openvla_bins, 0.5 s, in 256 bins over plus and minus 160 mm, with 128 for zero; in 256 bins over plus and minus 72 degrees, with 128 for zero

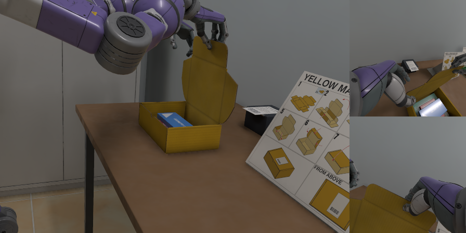R 110 -213 1088, 18 78 60, 89 -39 25, 0, tips 15 40 124, 21 52 126, 5 52 124, -13 51 122. L 29 -240 1280, -1 87 -50, -95 -17 -27, 43, tips 15 -18 124, 21 -76 125, 4 -76 125, -13 -76 122. Base. Camera 1172, 8 -95 -31

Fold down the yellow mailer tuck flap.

117 142 128 146 143 88 0 128 128 128 128 128 128 128 128 128 128 128 128 128 128 128 128 128 128 114 128 128 128 128 128 128 128 128 128 128 128 128 128 128 128
